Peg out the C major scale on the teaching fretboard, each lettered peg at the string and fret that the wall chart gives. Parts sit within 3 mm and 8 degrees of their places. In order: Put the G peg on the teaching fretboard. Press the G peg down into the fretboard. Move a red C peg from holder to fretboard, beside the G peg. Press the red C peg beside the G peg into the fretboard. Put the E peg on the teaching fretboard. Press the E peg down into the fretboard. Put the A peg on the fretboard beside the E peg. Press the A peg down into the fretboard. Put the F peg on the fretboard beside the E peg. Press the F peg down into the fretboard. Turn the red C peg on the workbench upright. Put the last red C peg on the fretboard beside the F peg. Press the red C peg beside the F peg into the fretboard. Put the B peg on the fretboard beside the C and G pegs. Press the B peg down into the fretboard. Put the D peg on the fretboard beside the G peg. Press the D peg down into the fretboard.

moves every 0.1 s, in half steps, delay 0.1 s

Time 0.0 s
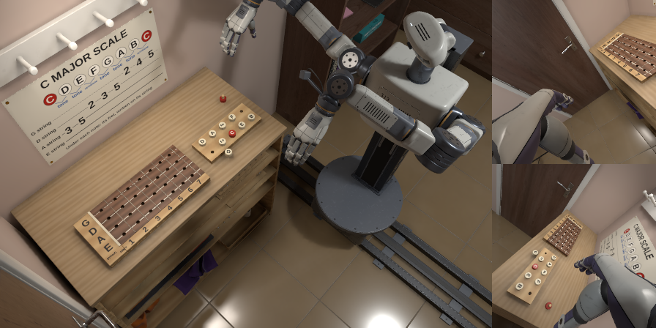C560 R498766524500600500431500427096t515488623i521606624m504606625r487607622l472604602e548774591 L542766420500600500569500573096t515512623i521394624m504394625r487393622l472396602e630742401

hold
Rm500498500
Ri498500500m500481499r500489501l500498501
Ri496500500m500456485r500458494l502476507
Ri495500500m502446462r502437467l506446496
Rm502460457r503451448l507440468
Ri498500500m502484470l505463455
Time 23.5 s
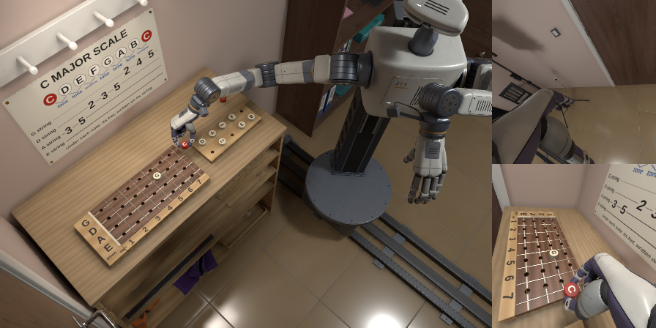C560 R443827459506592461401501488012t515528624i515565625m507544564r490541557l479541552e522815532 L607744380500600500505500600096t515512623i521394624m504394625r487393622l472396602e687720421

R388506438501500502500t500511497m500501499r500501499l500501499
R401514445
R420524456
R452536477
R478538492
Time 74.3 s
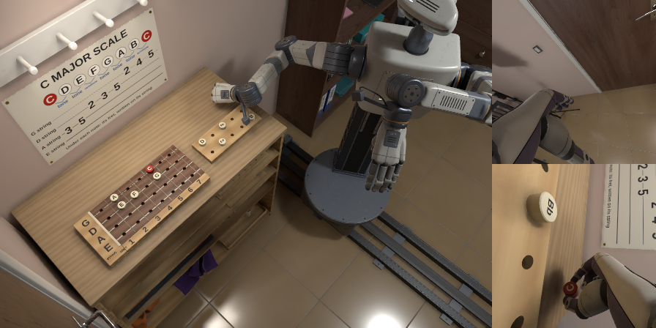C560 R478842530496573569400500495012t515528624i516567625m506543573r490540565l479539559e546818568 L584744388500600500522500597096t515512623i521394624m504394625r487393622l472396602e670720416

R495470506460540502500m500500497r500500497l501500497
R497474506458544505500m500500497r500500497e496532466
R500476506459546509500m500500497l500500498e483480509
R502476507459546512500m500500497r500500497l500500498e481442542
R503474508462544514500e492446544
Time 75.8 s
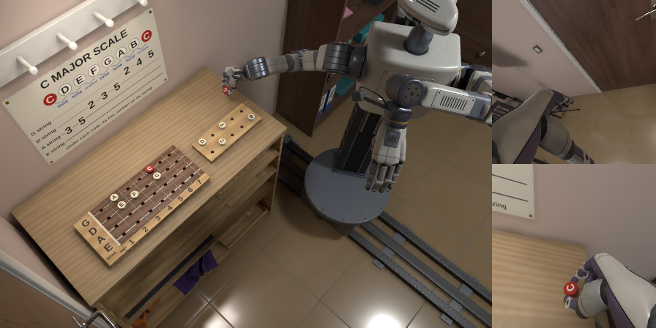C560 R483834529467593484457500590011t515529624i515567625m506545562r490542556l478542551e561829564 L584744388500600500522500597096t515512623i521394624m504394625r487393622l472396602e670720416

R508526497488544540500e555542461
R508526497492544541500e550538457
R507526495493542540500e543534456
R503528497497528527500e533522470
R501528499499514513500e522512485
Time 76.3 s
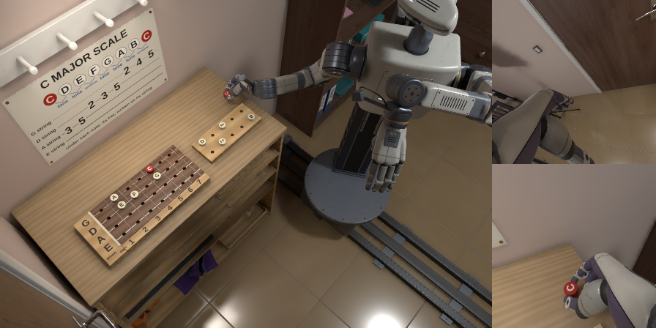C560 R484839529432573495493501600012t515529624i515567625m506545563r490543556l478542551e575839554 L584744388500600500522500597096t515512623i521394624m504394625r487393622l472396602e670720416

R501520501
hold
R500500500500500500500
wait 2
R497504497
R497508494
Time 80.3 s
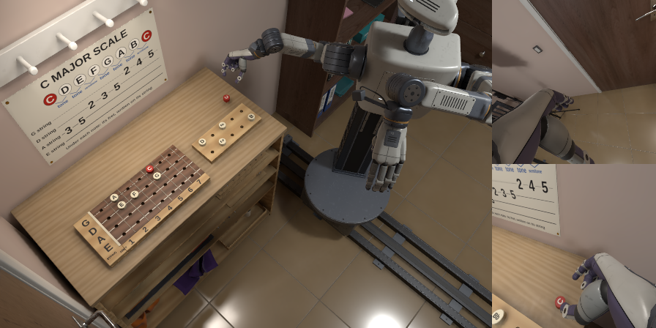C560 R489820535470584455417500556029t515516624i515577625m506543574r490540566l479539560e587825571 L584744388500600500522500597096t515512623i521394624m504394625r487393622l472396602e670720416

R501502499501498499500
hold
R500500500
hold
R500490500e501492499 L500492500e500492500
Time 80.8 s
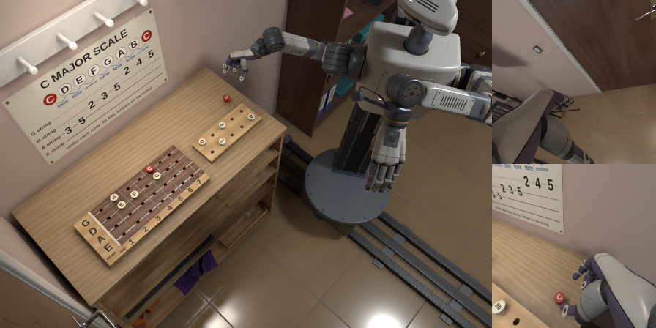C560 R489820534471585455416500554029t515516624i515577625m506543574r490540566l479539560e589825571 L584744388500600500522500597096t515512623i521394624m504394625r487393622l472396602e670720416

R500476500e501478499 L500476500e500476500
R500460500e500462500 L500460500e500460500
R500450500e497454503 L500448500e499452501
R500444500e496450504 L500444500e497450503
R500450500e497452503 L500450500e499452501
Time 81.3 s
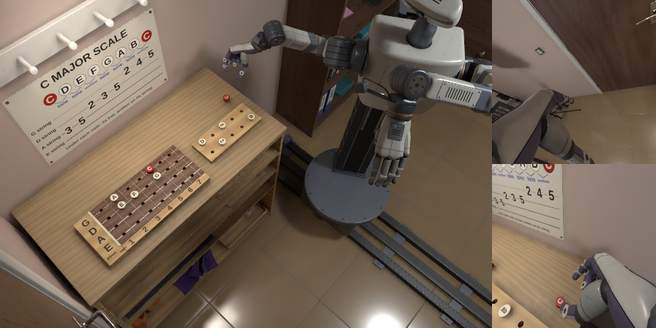C560 R489811534471585455416500555029t515516624i515577625m506543574r490540566l479539560e589818571 L584734388500600500522500597096t515512623i521394624m504394625r487393622l472396602e670713416

R500452500e499454501 L500452500e500454500
R500456500e503456500 L500456500e500456500
R500458500e503456500 L500458500e501456499
R500466500e507460495 L500466500e503458497
R500482500e508474494 L500482500e504474496
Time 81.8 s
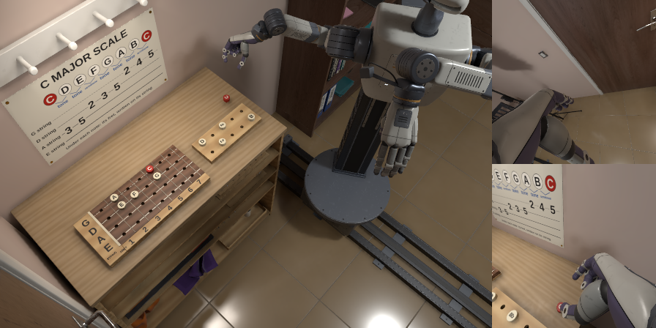C560 R489799534471585455416500554029t515516624i515577625m506543574r490540566l479539560e588805572 L584722388500600500522500597096t515512623i521394624m504394625r487393622l472396602e669700416

hold
hold
hold
hold
hold
B498496504
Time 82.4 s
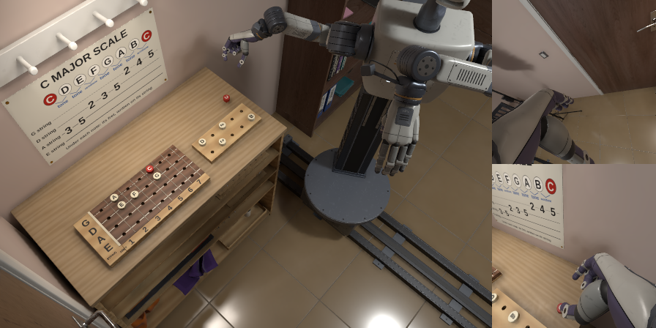C560 R489798534471585455416500554029t515516624i515577625m506543574r490540566l479539560e589802571 L584721388500600500522500597096t515512623i521394624m504394625r487393622l472396602e670697416

B492487515
B485475529
R495502506 B478464542
B471456552
B466451559
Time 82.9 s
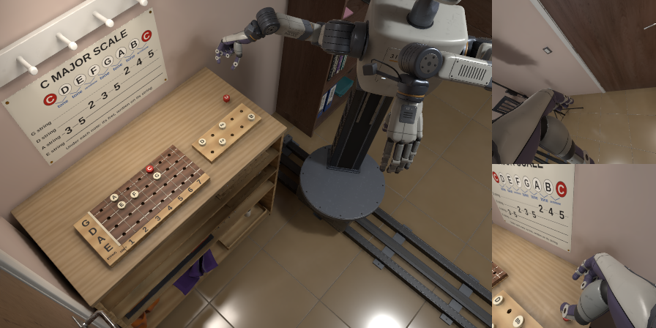C560 R481797530474585454412500548029t515516624i515577625m506543574r490540566l479539560e577802574 L587721391500600500515500599096t515512623i521394624m504394625r487393622l472396602e669697426

B462450562
B461454560
B463460554
B468468545
B476478533
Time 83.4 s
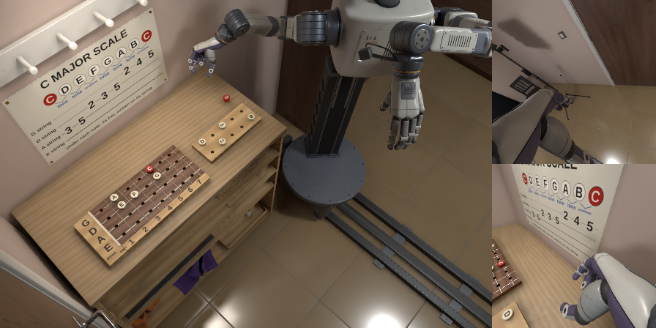C560 R459798520485585449404500528029t515516624i515577625m506543574r490540566l479539560e544802583 L591721407500600500494500600096t515512623i521394624m504394625r487393622l472396602e666697457

B487488519
L507502492
hold
hold
hold
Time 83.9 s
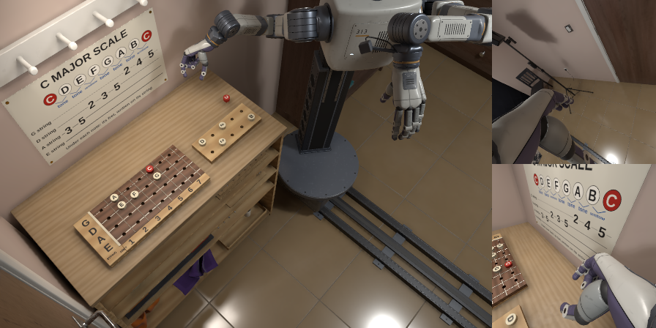C560 R454798516489585448402500522029t515516624i515577625m506543574r490540566l479539560e535802585 L593721412500600500487500599096t515512623i521394624m504394625r487393622l472396602e664697468

hold
hold
hold
hold
hold
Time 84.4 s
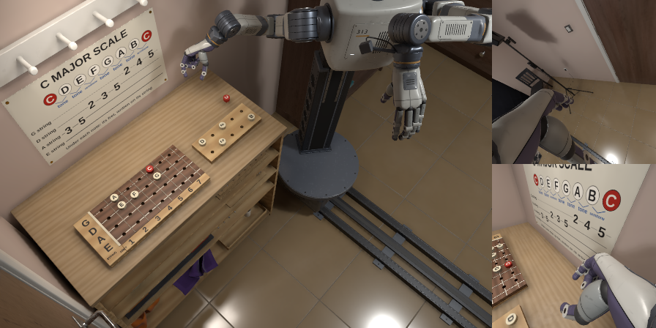C560 R454798516489585448402500522029t515516624i515577625m506543574r490540566l479539560e535802585 L593721412500600500487500599096t515512623i521394624m504394625r487393622l472396602e664697468

hold
R514520509506476499500e526504502
R529540517511450499500e548520489
R538552521513438500500e552536473
R541552519514436502500e538542460
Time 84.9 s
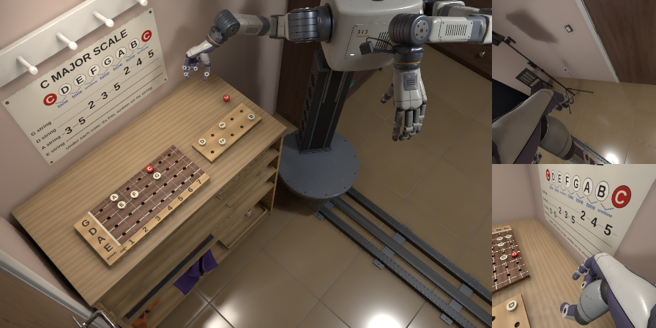C560 R457802518498587450400500506029t515516624i515577625m506543574r490540566l479539560e540804584 L593721412500600500487500599096t515512623i521394624m504394625r487393622l472396602e664697468

R540552517515436503500e525542458
R540552517514434506500e516540453
R540554517513434507500e510540450
R540552517514434509500e505536448
R540552517512434510500e502534447
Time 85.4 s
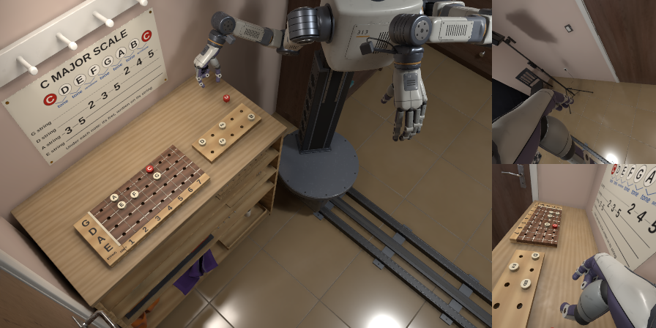C560 R469816523519592466413500450029t515516624i515577625m506543574r490540566l479539560e547814573 L594721412500600500487500599096t515512623i521394624m504394625r487393622l472396602e664697468

R542554516512434510500e501532445
R540556516511436512500e502530447
R536558513509436513500e500526448
R528558510506444512500e499522451
R517552507505452509500e496518457
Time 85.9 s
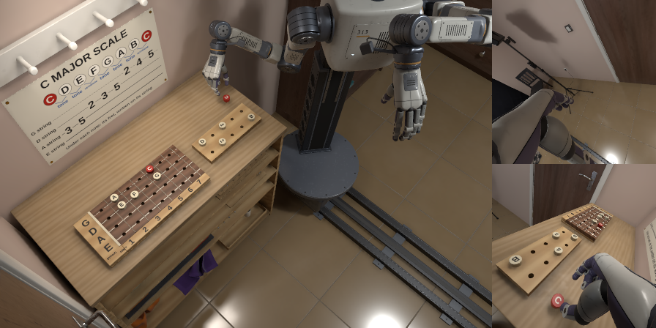C560 R479830528523597488455500411029t515516624i515577625m506543574r490540566l479539560e548823559 L594721412500600500487500599096t515512623i521394624m504394625r487393622l472396602e664697468

R508532503503472505500e496510475
R503512501e497504490
hold
hold
R498510496t500505500i500496500
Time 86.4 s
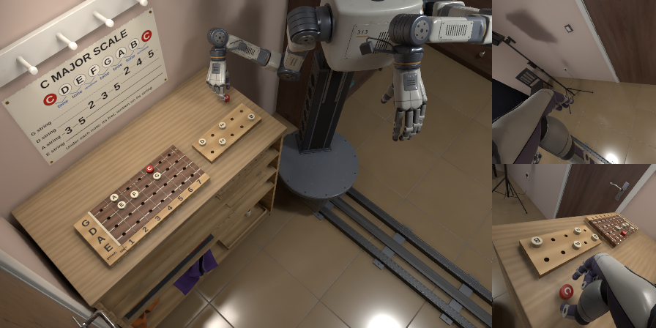C560 R482838529520598495476500403029t515516624i515577625m506543574r490540566l479539560e547825553 L594721412500600500487500599096t515512623i521394624m504394625r487393622l472396602e664697468

R498520492e503506480
R500524491t500505500i500496500e506510472
R500520496t500504500i500496500e505508475
R502514499t500504500i500496500e503506480
R501508502t500504500i500496500e501504484
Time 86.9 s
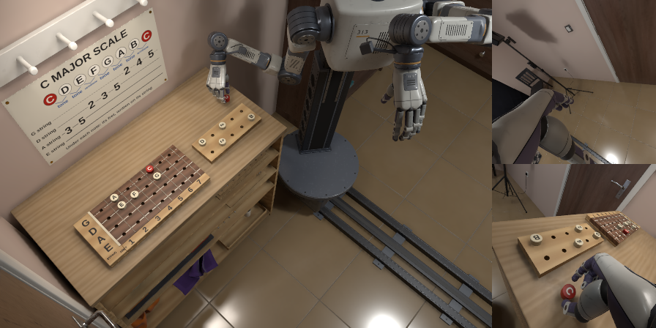C560 R482842528520598495475500403021t515522624i515573625m506543574r490540566l479539560e548827549 L594721412500600500487500599096t515512623i521394624m504394625r487393622l472396602e664697468

Rt500504500i500496500e500502491
R500502500t500504500i500496500
Rt500504500i500496500
R500496500t500504500i500496500
R500476500t500502500i500499500e494496519
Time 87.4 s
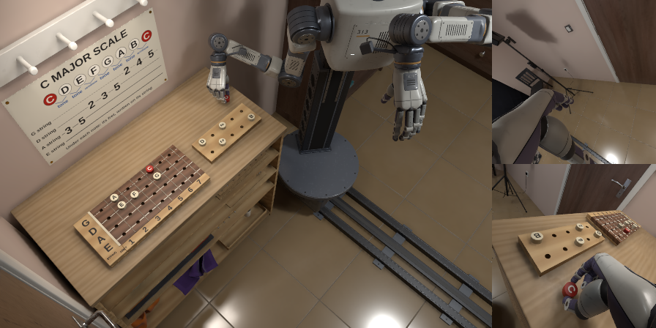C560 R482843528520598495475500403013t515527624i515568625m506543574r490540566l479539560e548827546 L594721412500600500487500599096t515512623i521394624m504394625r487393622l472396602e664697468

R498454496t500506498i501494498m500500498r500500498l500500499e488490533
R489434483500510500500t500510497i501490497m500500497r500500497l500500497e476490528
R477424465500522500500i501490497m500500497r500500497l501500497e466494513
R458442432500532500500t501511498i501490498m500500497r500500497l501501497e462492517
R443468403500536500500m500500497r500500497l501501497e458486528
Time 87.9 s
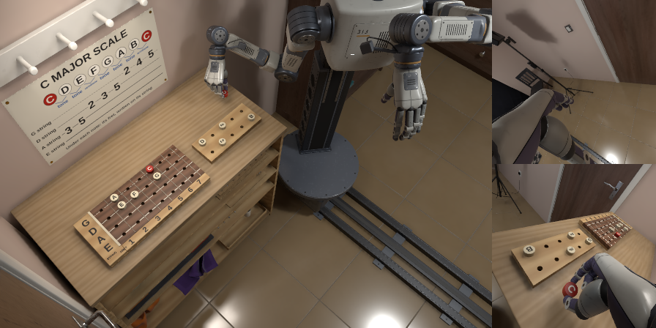C560 R480830525520598494468500405011t515528624i515566625m506543572r490540563l479539557e543825551 L594721412500600500487500599096t515512623i521394624m504394625r487393622l472396602e664697468

R434488390500538500500m500500497r500500497e451486523
R433496388498536501500t501510497m500500497r500500497l500500498e448498482
R431500385498538501500
R431502383498538501500m500500497r500501497l500500498
R430502383501538502500
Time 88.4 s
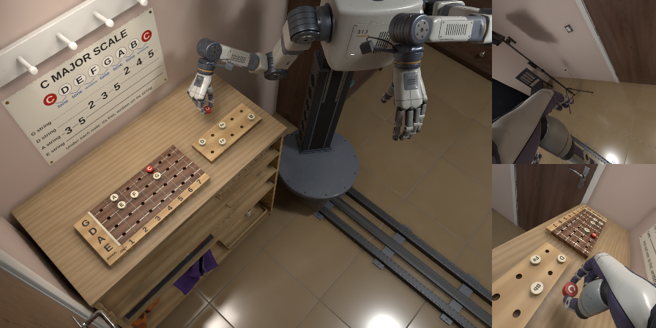C560 R464826498517598488440500420011t515529624i515567625m506543567r490540559l479540554e530824550 L594721412500600500487500599096t515512623i521394624m504394625r487393622l472396602e664697468

R431500385501538502500m500500497l500501498
R431500385499538503500
R431500385498538501500m500501498r500501499l500501499
R431500383500538500500
R431502385501538502500
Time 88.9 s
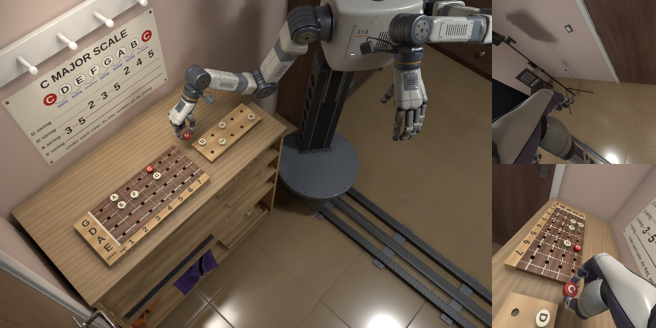C560 R446826468512598483417500444011t515529624i515567625m506544563r490541557l478541551e517824528 L594721412500600500487500599096t515512623i521394624m504394625r487393622l472396602e664697468

R433502384501538502500m500501500r499502499l500501500
R433500384501538502500
R432500386501538502500
R431502385499536503500
R433502384499536503500
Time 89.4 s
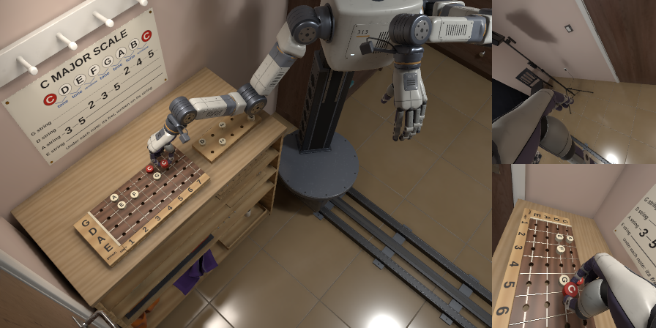C560 R428826438506598480403501475012t515529624i515567625m506545563r490543556l478542551e506816502 L594721412500600500487500599096t515512623i521394624m504394625r487393622l472396602e664697468

R436504389501536502500
R444514405501532502500
R456526424500526500500
R476536454500518500500
R490536480501510502500
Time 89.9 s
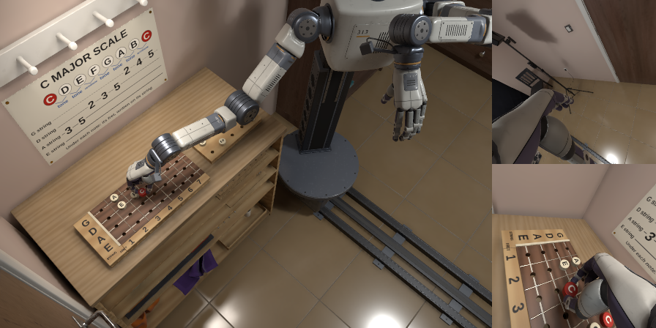C560 R412829412500598479400501504012t515529624i515567625m506545563r490543556l478542551e497796478 L594721412500600500487500599096t515512623i521394624m504394625r487393622l472396602e664697468

R498528496
hold
hold
R502500499
hold
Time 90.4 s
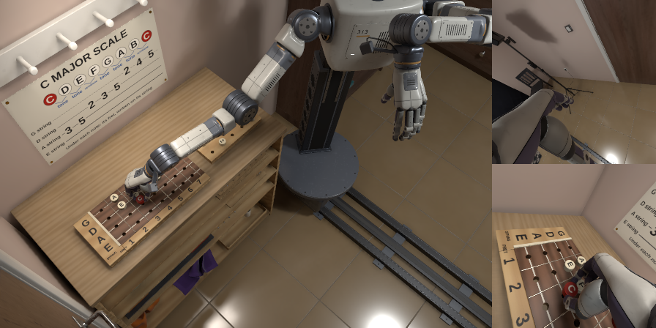C560 R411834410498598480400500508012t515529624i515567625m506545563r490543556l478542551e497793475 L594721412500600500487500599096t515512623i521394624m504394625r487393622l472396602e664697468

hold
R502504499500504500500t502512497i502487496
R504508498500508500500
R504510498t502514496i502486496
R502512499
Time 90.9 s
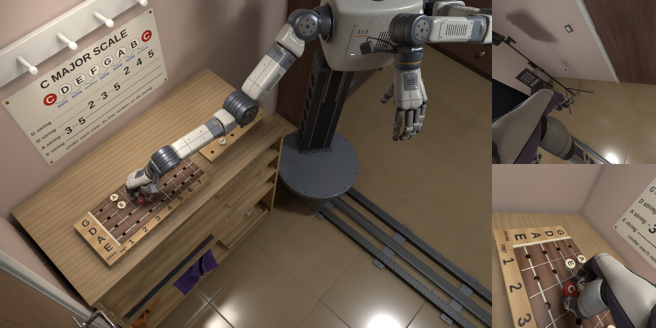C560 R411835409497598480401500511012t516529624i515566625m506545563r490543556l478542551e497793475 L594721412500600500487500599096t515512623i521394624m504394625r487393622l472396602e664697468

R502514499
R500514500
R500512500
hold
hold
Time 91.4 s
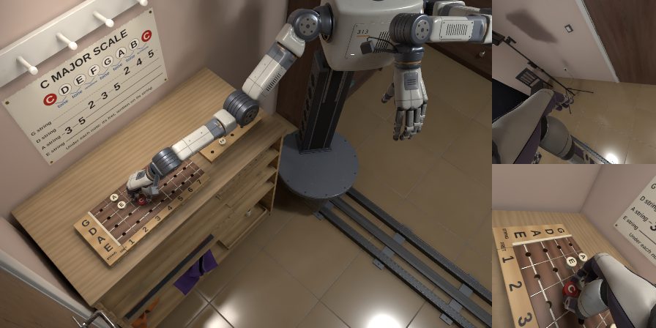C560 R411837409497598480401499512012t516529624i515566625m506545563r490543556l478542551e497793475 L594721412500600500487500599096t515512623i521394624m504394625r487393622l472396602e664697468

hold
Rt500507498i501493498
R500504500t500501500i500499500
Rt500498500i500502500
R500498500t500496500i500504500
R500476500t500489500i500510500m500499503r500499502l500499501
R503454501499502498500t500489500i500510500m500499506r501496503l501498505
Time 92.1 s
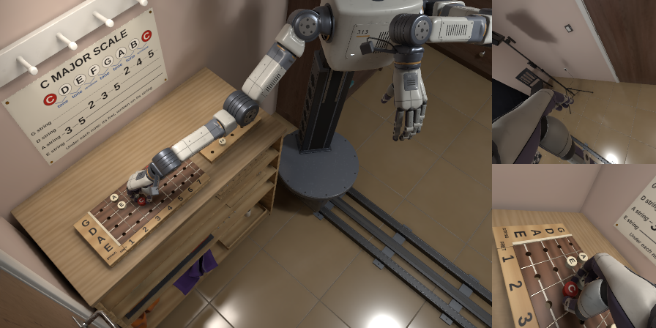C560 R411837409497598480401500512015t516526624i515569625m506545563r490543556l478542551e497793475 L594721412500600500487500599096t515512623i521394624m504394625r487393622l472396602e664697468

R513460500497500495500t499493500i500505500m500500506r500499505l500499503
R526478498496500488500m500500506r500499503l501499505
R529498496497500486500m500499505r500501505l501499504
R527506495499500485500m500499504
R517512498r500501503l500499502
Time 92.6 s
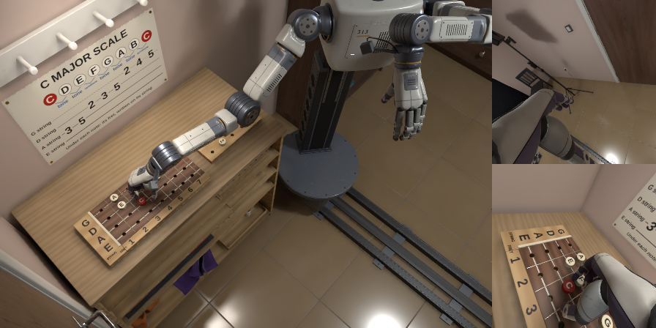C560 R416830409504597478401507512029t515516624i515577625m506544572r490541562l478540557e499793474 L594721412500600500487500599096t515512623i521394624m504394625r487393622l472396602e664697468

R506512499r500500502
R502514499m500500501l500500501
R502516499r500499501
R502522499r500499501
R502530499
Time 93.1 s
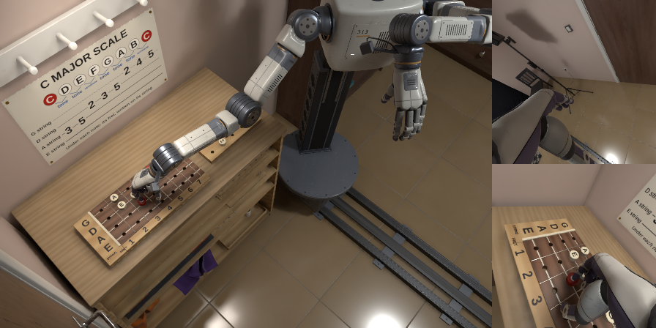C560 R418833408507597478401510512029t515516624i515576625m506543574r490541565l478539559e500794473 L594721412500600500487500599096t515512623i521394624m504394625r487393622l472396602e664697468

R501534497i500502501
R503534496
Ri500503501
hold
Ri500505501
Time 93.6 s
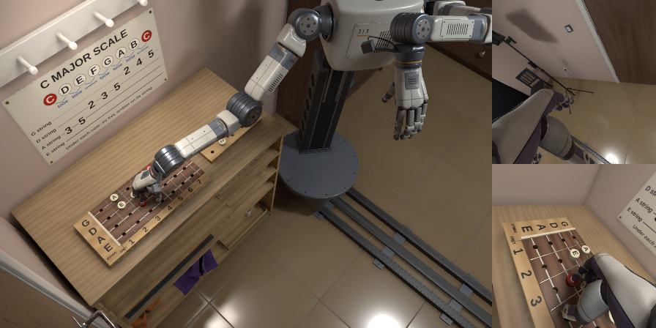C560 R418836409506597477401509512028t515516624i515575625m506543574r490540566l478539559e500794474 L594721413500600500487500599096t515512623i521394624m504394625r487393622l472396602e664697468

R503526496
R503522496i500505501
R503504496i500506501
R503478496i500506501
R501442497498496496500
R502408504496494500500i500499500
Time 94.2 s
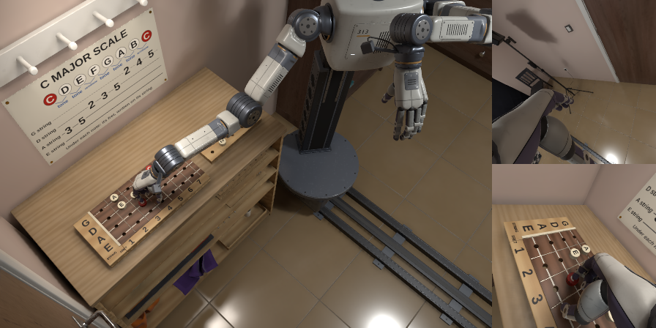C560 R419835408507597478401510512030t515516624i515580626m506543574r490540566l478539559e500795474 L594721412500600500487500599096t515512623i521394624m504394625r487393622l472396602e664697468

R507388514496492502500i500497499
R510378524496492502500
R518386540496492502500
R527402560495490503500
R540436585495490503500
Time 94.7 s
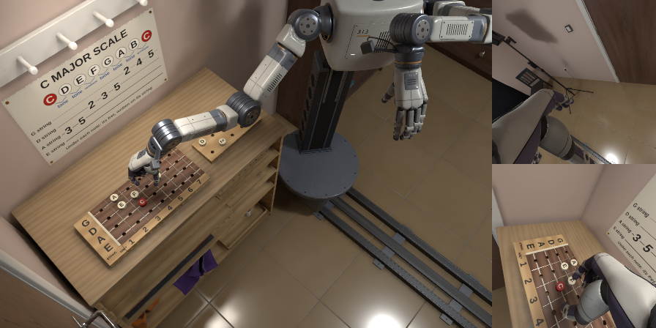C560 R421807413507597475401509506029t515516624i515578625m506543574r490540566l478539559e499793474 L594721412500600500487500599096t515512623i521394624m504394625r487393622l472396602e664697468

R551466607496490502500
R558484616496490502500
R557490619496490502500
R556492617496490500500
R557492619497490499500
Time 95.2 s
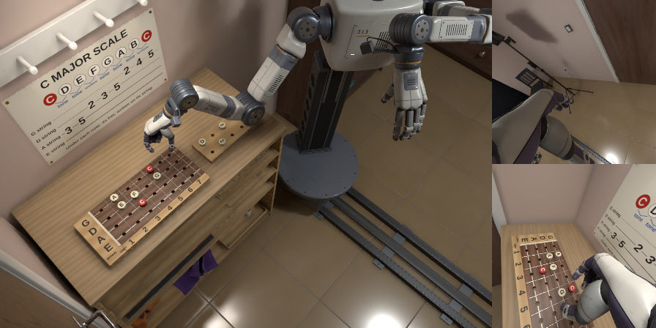C560 R434796439506596471400505496029t515516624i515578625m506543574r490540566l478539559e504807485 L594721412500600500487500599096t515512623i521394624m504394625r487393622l472396602e664697468

R556492617498490501500
R553492612496490502500
R538496582e505522549
R521498550498496501500e482516579
R509498531e454506634
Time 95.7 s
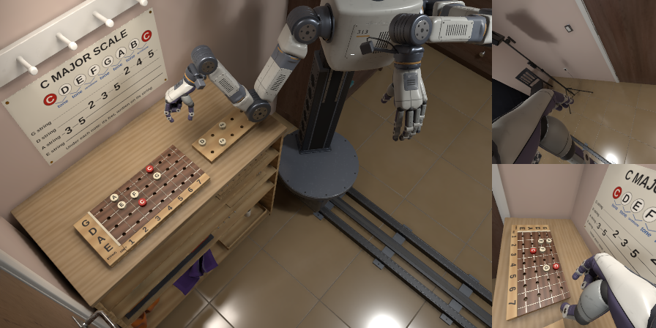C560 R447794466507594468401503488029t515516624i515578625m506543574r490540566l478539559e510817497 L594721412500600500487500599096t515512623i521394624m504394625r487393622l472396602e664697468

R512498528501498497500e457498630
R515498528499498498500e480498575
R515498528497498499500e500504536
R516498526499496498500e503504528
R514498527e502500535
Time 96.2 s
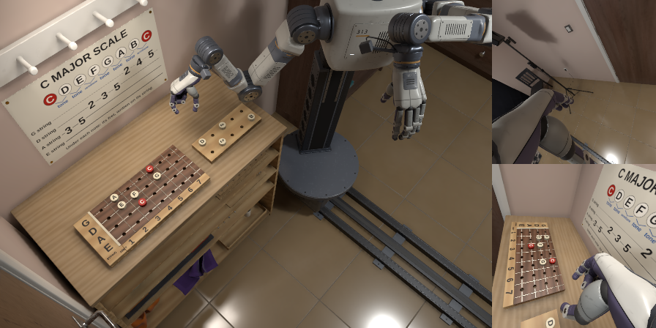C560 R451793474507594467401503486029t515516624i515578625m506543574r490540566l478539559e504818520 L593721412500600500487500599096t515512623i521394624m504394625r487393622l472396602e664697468

R523498549498496501500e509502561
R536498583496494502500e524508589
R543506592496492500500e542510602
R538520577496492500500e557508601
R524524546e550504575
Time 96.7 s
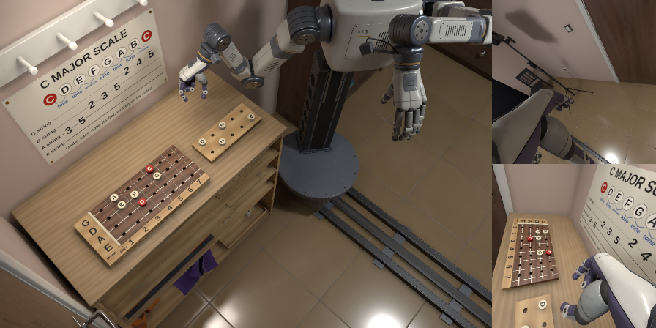C560 R458793489509594466402502482029t515516624i515578625m506543574r490540566l478539559e509819538 L593721412500600500487500599096t515512623i521394624m504394625r487393622l472396602e664697468

R509514518e526502536
Re505500509
hold
R500500500500500500500
R501500502 B503503498
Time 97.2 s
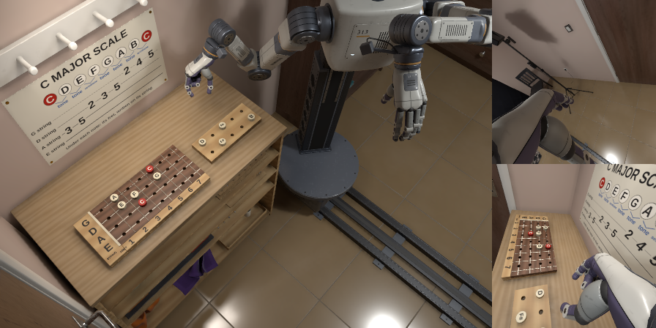C560 R461796495509593465402502480029t515516624i515578625m506543574r490540566l478539559e515819548 L594721412500600500487500599096t515512623i521394624m504394625r487393622l472396602e664697468

B511509493
B522518486
B533527479
B541534474
B545539471
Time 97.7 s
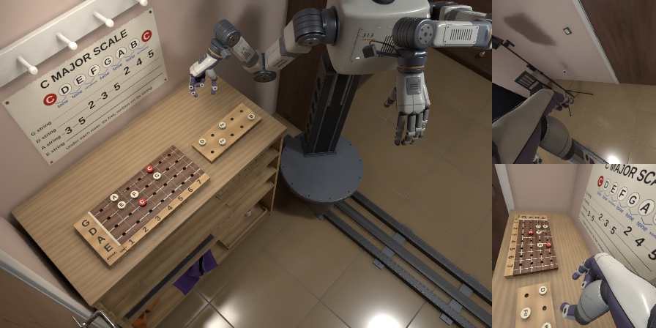C560 R466796494508593464401502483029t515516624i515578625m506543574r490540566l478539559e523819544 L595720406500600500491501600096t515512623i521394624m504394625r487393622l472396602e669697458

B546542470
B544543470
B541541472
B534535476
B526528481
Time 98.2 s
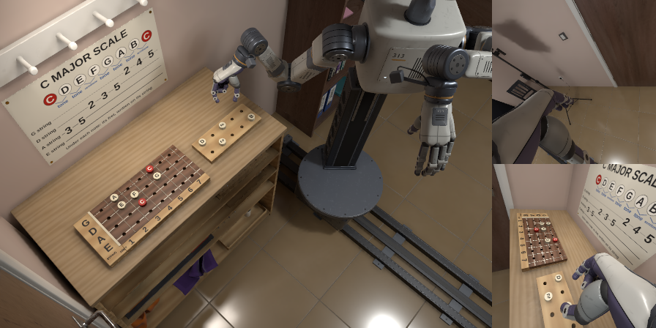C560 R486796487504593464400502494029t515516624i515578625m506543574r490540566l478539559e547819531 L605721385500600500501500600096t515512623i521394624m504394625r487393622l472396602e683697430

B516517488
B506507495
hold
hold
hold
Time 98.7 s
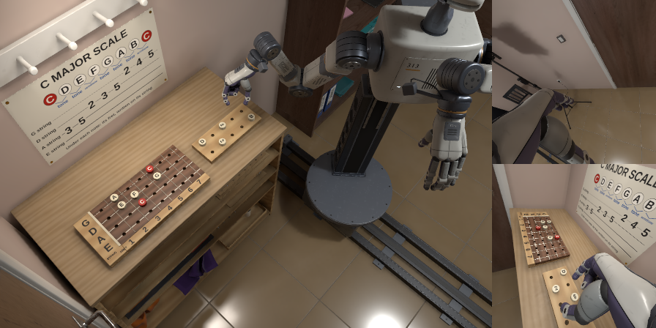C560 R493796485502593464400502498029t515516624i515578625m506543574r490540566l478539559e556819527 L608721378500600500505500600096t515512623i521394624m504394625r487393622l472396602e688697421

hold
hold
hold
hold
hold
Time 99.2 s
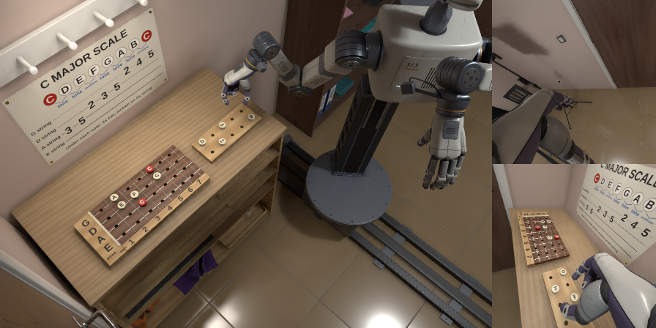C560 R493796485502593464400502498029t515516624i515578625m506543574r490540566l478539559e555819527 L608721378500600500505500600096t515512623i521394624m504394625r487393622l472396602e688697421

hold
hold
R502504499 L502504499
R500516500e500516500 L500516500e500516500
R500532500e497532500 L500532500e500534500
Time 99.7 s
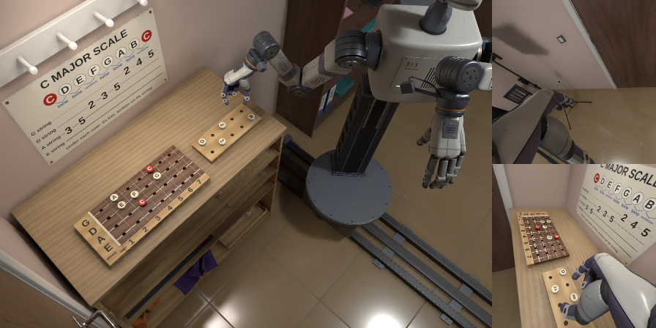C560 R493796485502593464400502498029t515516624i515578625m506543574r490540566l478539559e556819527 L608721379500600500505500600096t515512623i521394624m504394625r487393622l472396602e688697421

R500546500e500546500 L500546500e500546500
R499554498e510550500 L499554498e503548498
R500554500e510548500 L500554500e503546498
R500548500e504546499 L500548500e502546499
R500540500e497542500 L501540502e500544500
